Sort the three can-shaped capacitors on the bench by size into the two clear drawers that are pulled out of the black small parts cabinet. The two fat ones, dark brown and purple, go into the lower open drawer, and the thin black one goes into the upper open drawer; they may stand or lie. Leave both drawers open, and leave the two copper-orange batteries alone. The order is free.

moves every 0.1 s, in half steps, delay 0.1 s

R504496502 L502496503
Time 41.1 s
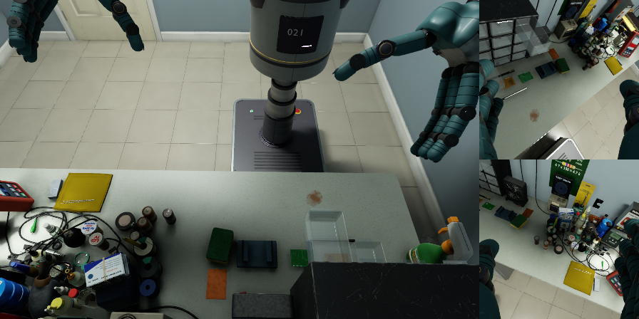C555 R408598401517554418407482468202t500381732i537616735m500616735r463616735e436455511 L577608356434558453426461555202t500620732i537383734m500383734r463383734e647463455

Ri500504499r500504499
Ri500517493r500517493
Ri500527487r500527487 L503498501
Ri500536478r500536478
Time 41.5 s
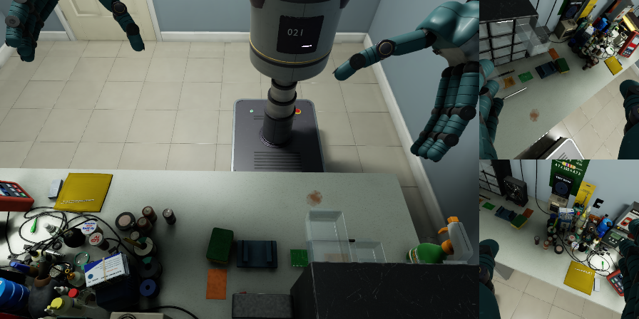C555 R409598401517554418407482468202t500381732i537632728m500616735r463632728e436455511 L577608356434558453426461555202t500620732i537383734m500383734r463383734e647463456

hold
Ri500518487r500518487
Ri500510492r500510492
Ri500506495r500506495
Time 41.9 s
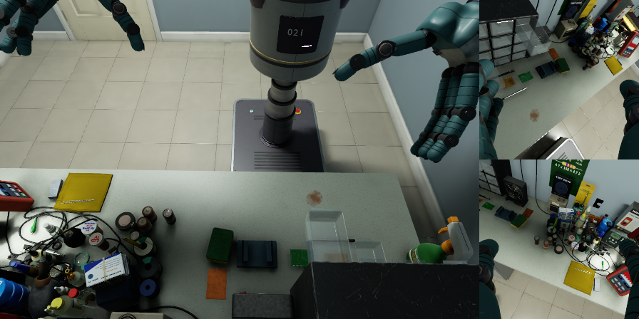C555 R409598401517554418407482468202t500380732i537662709m500616735r463662709e436455511 L577608356434558453426461555202t500620732i537383734m500383734r463383734e647463455

Rt500501500
R503496501503500498500t500506500m500494500 L512492500500498500500
R503498498509502492500t500511500m500489500 L524486498500496500500
R505500497515506487500t500511500m500489500 L542476492500494500500
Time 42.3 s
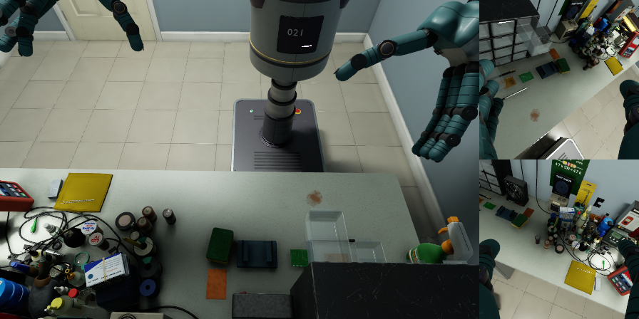C555 R409598401519556419406485468194t500387732i537664707m500610735r463664707e437455511 L579607356434558452426461554202t500620732i537383734m500383734r463383734e647462457

R506504494519508485500t500510499m500489499 L554470490500492500500
R510508490522510483500t500507500m500489500 L569460488498490501500
R508512486526512481500t500506500m500489500 L581454488498488501500
R512516484527512480500t500506500m500488500 L591450486500486500500
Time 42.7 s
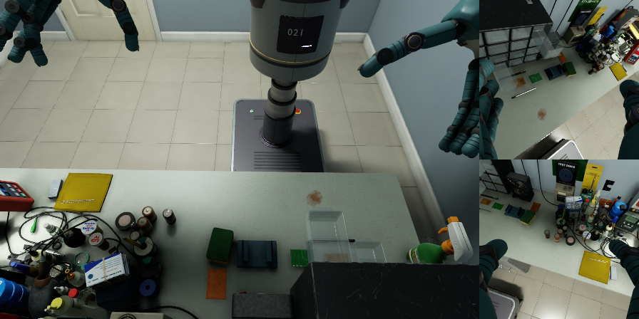C555 R410601399522565427403504474169t500397732i537664707m500595735r463664707e438454509 L593599353438558447422461549202t500620732i537383734m500383734r463383734e649459464

R512520481527514480500t500507500m500489500 L594450487500484500500
R516524479528516481500t500508500m500489500 L598448490500484500500
R516526477529516483500t500508500m500488500 L598448494500486500500
R519528473528516484500t500508499m500488500 L595450496500486500500
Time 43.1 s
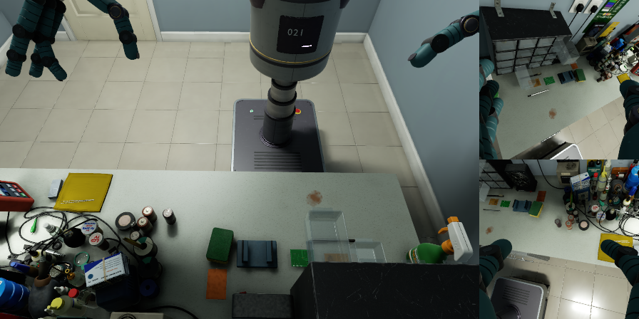C555 R413607395526575440403523488146t500406733i537664707m500581735r463664707e437456502 L613589350444558441417461540202t500620732i537383734m500383734r463383734e652454474

R520536470529518486500t500509499m500488500 L590452499498486501500
R524544465530518487500t500509500m500488500 L579456501498488501500
R528548461529520490500t500509500m500488500 L566464503500490500500
R531556454526524497500t500510500m500488500 L549474501499492498500
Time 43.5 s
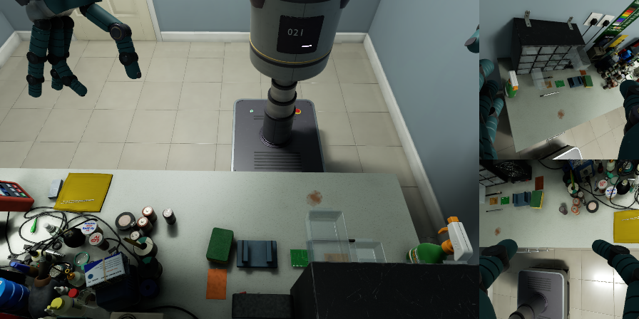C555 R417617388528584453406535507121t500416732i537664706m500566735r463664707e436461490 L630580350450558436414460532202t500620732i537383734m500383734r463383734e653451482

R534566450525526504500t500511500m500488500 L536480502499494498500
R540572449519526512500t500511500m500488500 L523486503
R543574450510528522500t500510500m500488500 L511492503500498500500
R543574454503528529500t500510500m500488500
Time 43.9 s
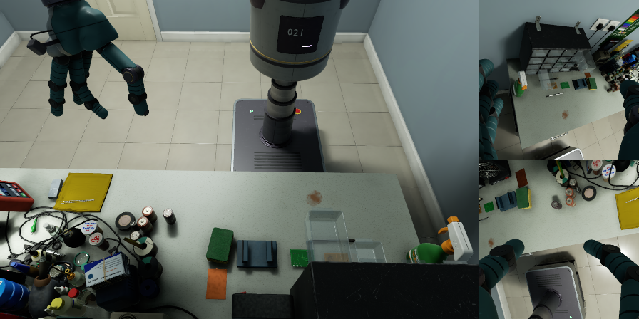C555 R424633377515591462408528529094t500428732i537664706m500551735r463664706e441466472 L635578350452558434413461529202t500620732i537383734m500383734r463383734e653450485

R540572458495526531500t500511500m500488500
R536568463489524532500t500512500m500488500
R533564469487522533500t500512500m500495500
R532562472484522532500t500512500m500495500
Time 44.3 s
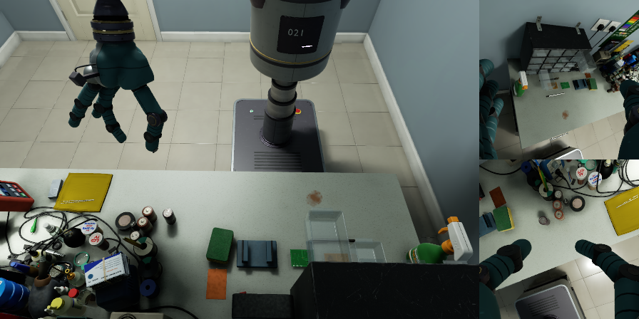C555 R431648367489589457411510544068t500441732i537664706m500538735r463664706e446472457 L635578350452558434413461529202t500620732i537383734m500383734r463383734e653450485

R532560472480520530500t500512500
R530562471479522528500t500512500m500498500e505590409
R529560470478522526500t500513500e523600399
R530562469479522524500t500502499i500500501m500496499r500500501e537610396
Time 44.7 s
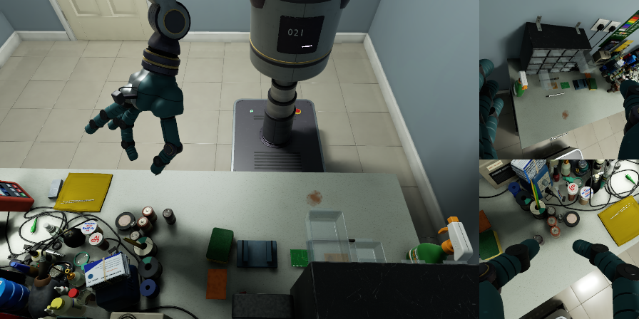C555 R436661359464578449418500557052t500455732i537664706m500535735r463664706e449489439 L635578350452558434413461529202t500620732i537383734m500383734r463383734e653450485

R530562469478522522500t500508498i500494505m500486496r500494505
R531564466477522520500t500505500i500499500m500501500r500499500
R532568463479524519500t500507499i500499501m500495499r500499501
R531572461481524515500t500502501i500504497m500508502r500504497
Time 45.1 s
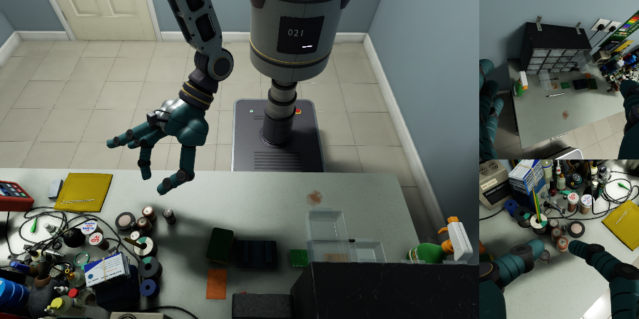C555 R442674351446564446429498570040t500462731i537657713m500530733r463657713e460513420 L635578350452558434412461529202t500620732i537383734m500383734r463383734e653450485

R533574460487518510500i500506494r500506494
R526572469494512506500i500504496r500504496
R516558484497506502500
R503540498
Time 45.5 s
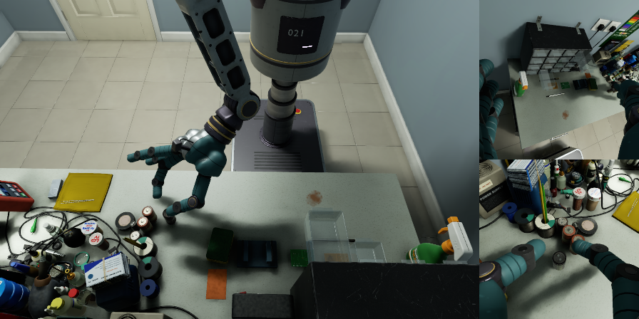C555 R448688343437558449437499577044t500462732i537663707m500535734r463663708e470534411 L635578350452558434413461529202t500620732i537383734m500383734r463383734e653450485

R497520506i500501499r500501499
hold
hold
hold
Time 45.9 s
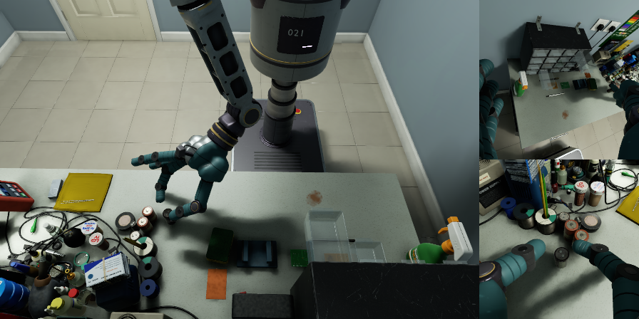C555 R448691343437558448436500577045t500462732i537664707m500535734r463664707e470536410 L635578350452558434413461529202t500620732i537383734m500383734r463383734e653450485

R498498501
hold
L497494502
L496492505
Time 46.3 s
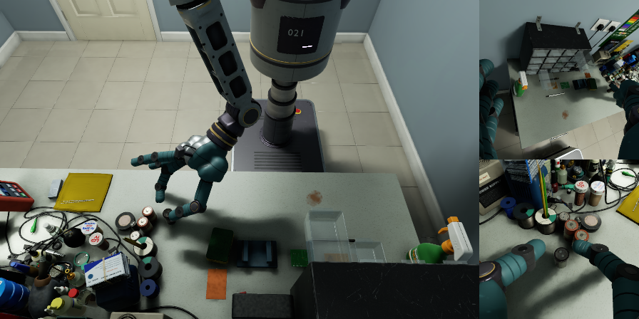C555 R447691343437558448436500577045t500462732i537664707m500535734r463664707e470536410 L635578350452558434413461529202t500620732i537383734m500383734r463383734e653450485

hold
hold
hold
R494512501500498500500
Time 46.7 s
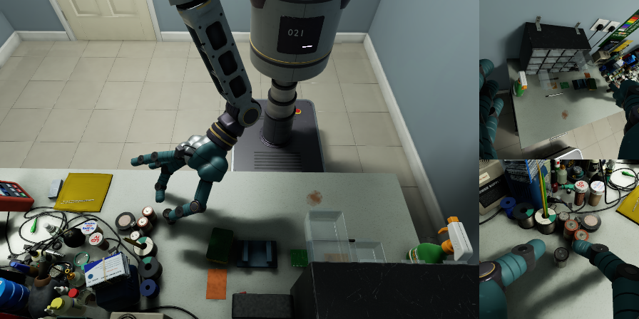C555 R447691343437558448436500577045t500462732i537664707m500535734r463664707e470536410 L635577350452558434413461529202t500620732i537383734m500383734r463383734e653450485

R488528503500496500500
R489538504500496500500
R495538503
R499530503
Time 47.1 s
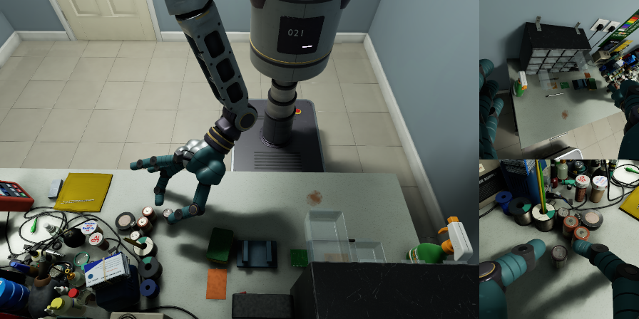C555 R446699343438558447435500576045t500462732i537664707m500535734r463664707e469543410 L635577350452558434413461529202t500620732i537383734m500383734r463383734e653450485

R499524503
R499516503
R499512503
R499506503
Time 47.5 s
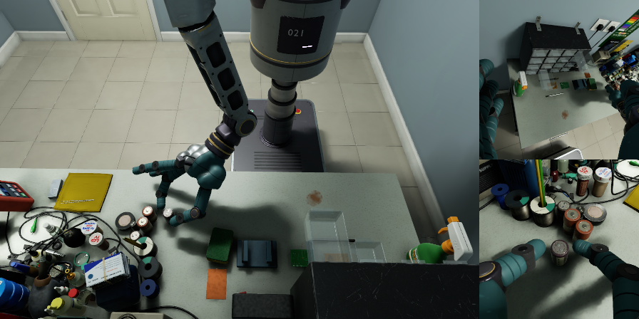C555 R446703343438558447435500576045t500462732i537664707m500535734r463664707e469547409 L635577350452558434413461529202t500620732i537383734m500383734r463383734e653450485

R499502503
hold
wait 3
R499494503
hold
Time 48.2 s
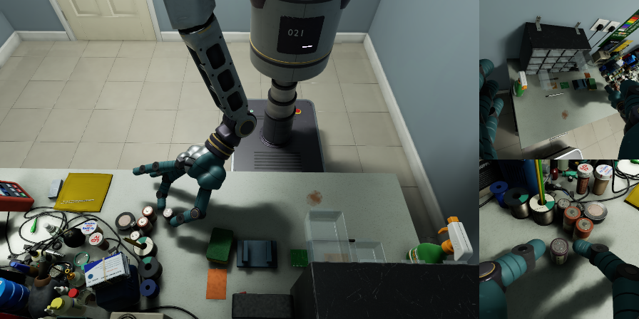C555 R446704343438558447435500576045t500462732i537664707m500535734r463664707e469547409 L635578350452558434413461529202t500620732i537383734m500383734r463383734e653450485

R499494503
hold
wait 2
Rt500505500m500495500
hold
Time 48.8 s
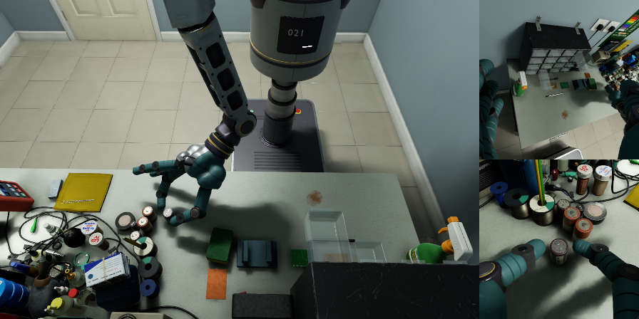C555 R446703344438558447435500576044t500462732i537664707m500535734r463664707e469547409 L635578350452558434413461529202t500620732i537383734m500383734r463383734e653450485

Rt500505500m500495500
Rt500505500m500495500
Rt500505500m500495500
Rt500505500m500495500
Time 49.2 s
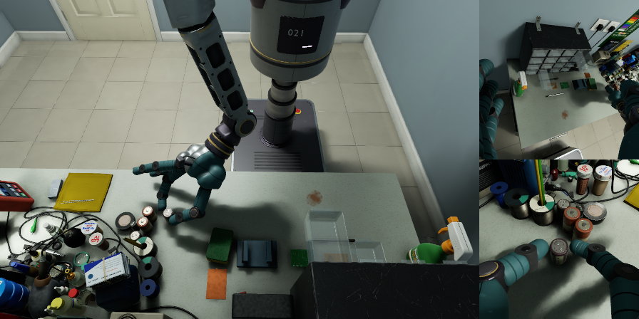C555 R446703344438558447435500576031t500469732i537664707m500528735r463664707e469547409 L635578350452558434413461529202t500620732i537383734m500383734r463383734e653450485

Rt500505500m500495500
Rt500503499i500499501m500495498r500499501
Rt500507497i500492507m500487495r500492507
Rt500512495i500490508m500480492r500490508
